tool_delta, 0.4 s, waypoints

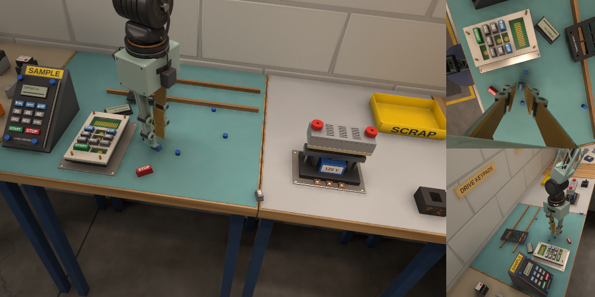R -133 615 672, 0 100 0, 50 0 87, 27. Camera 669, 5 70 71, 100 -6 0

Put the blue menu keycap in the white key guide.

R500500519500500500481
